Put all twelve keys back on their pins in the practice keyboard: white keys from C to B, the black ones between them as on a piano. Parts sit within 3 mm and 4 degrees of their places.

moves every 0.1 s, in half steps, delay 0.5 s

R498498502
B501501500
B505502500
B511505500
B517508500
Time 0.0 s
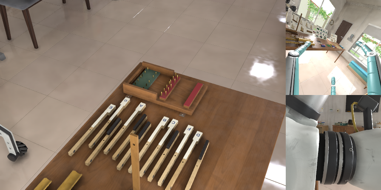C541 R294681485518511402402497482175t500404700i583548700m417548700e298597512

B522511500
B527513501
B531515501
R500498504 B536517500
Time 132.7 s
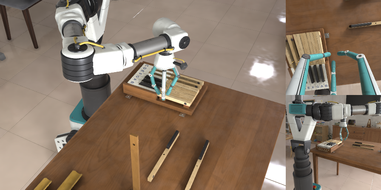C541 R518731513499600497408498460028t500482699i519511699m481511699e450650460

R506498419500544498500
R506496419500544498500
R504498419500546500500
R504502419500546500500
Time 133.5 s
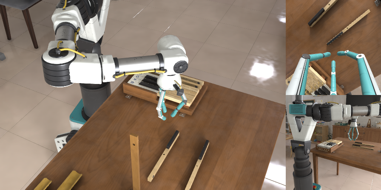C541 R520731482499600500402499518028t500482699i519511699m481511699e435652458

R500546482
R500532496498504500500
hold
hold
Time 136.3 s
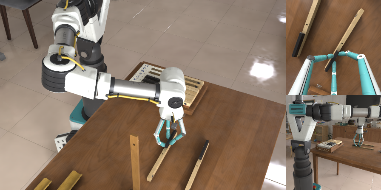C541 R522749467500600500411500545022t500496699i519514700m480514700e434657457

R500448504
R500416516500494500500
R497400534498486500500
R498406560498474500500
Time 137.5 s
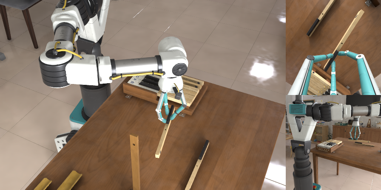C541 R521728484501600499402501520022t500494700i519512701m480511701e436651458

R497498607498452500500e558484512
R497498609498452502500
R497496609498452502500
R497498607498452502500
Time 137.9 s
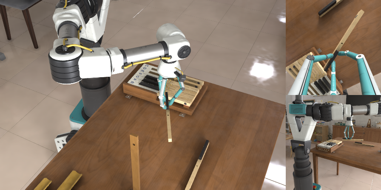C541 R521728502501600497400501491022t500494700i519512701m480511701e444649459

R497498607498452502500
R497498607498452502500
R499498609498452502500e586486540
R499498607498452500500
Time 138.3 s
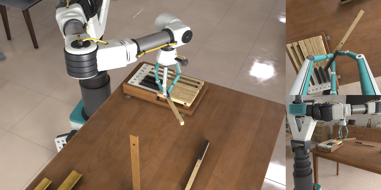C541 R520728520501600496407499462022t500494700i519512701m480511701e457646462

R496496605498452500500
R496500599498456502500
R497506587498460502500
R499518566500470502500
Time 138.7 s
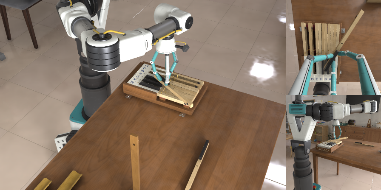C541 R520728538501600495422497437022t500494700i519512701m480511701e472645468

R498526544500480500500
R498522522
hold
R498502504
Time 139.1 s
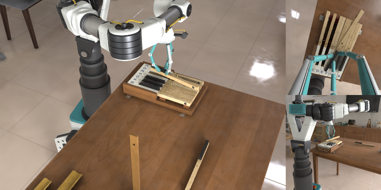C541 R519728555501600493442495419022t500494700i519512701m480511701e488643478

hold
hold
R498500500498492500500
R498502498496488500500
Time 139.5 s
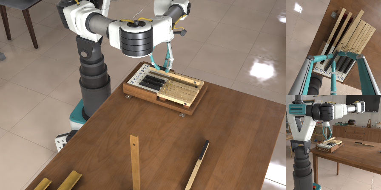C541 R519732561502600494449495414022t500494700i519512701m480511701e493645482

R498506500496488500500
R498508502e500496500
R498510502
R498510502
R498512502
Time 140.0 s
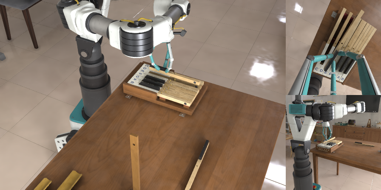C541 R519733561502600493451495413022t500494700i519512701m480511701e493645482

R500512502
R500514502
R498514502
R498514502500500502500
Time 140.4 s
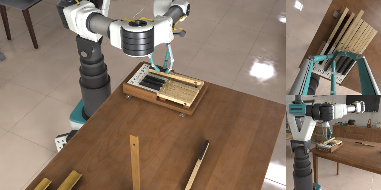C541 R519734560502600492455494411022t500494700i519512701m480511701e493644483

R500512500
R502512500502498504500
R502510500502498504500
R500508502
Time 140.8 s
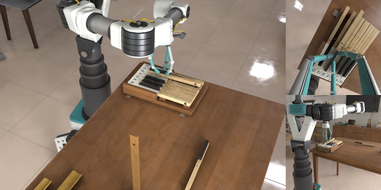C541 R519737560502600492455494411022t500494700i519512701m480511701e494646483

hold
hold
hold
Rt500488500i500498499m501499499
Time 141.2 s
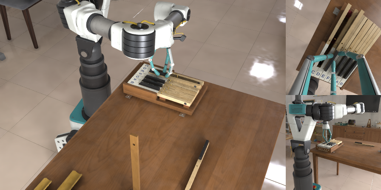C541 R519739560500600493455494411022t500494700i519512701m480511701e494648483

Rt500492498i499498497m501499497
Rt500493497i499497497m501500497
Rt500493500
Rt500496502m500501500
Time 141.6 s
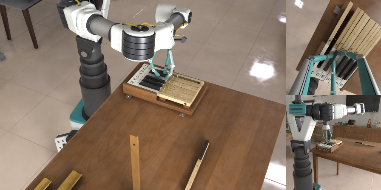C541 R519740560499600493456494411022t500494700i519512701m480511701e494649483

Rt500499502i500497501m500500501
Ri501497503m500500502
Ri501497503
Ri501497503m500500501
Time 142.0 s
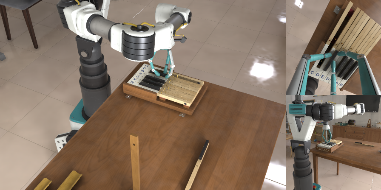C541 R519741560499600493456494411026t500485697i519511698m481511698e494649483

Ri501497501
Ri500496499
Ri501497496
Ri504498497
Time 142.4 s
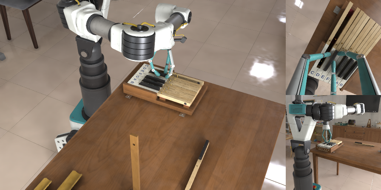C541 R519740560499600493456494411029t500482699i519511700m481511699e494648483

Ri504498496
R498496500i501498498
R498490496i498498499
R497470494500502500500i495497502
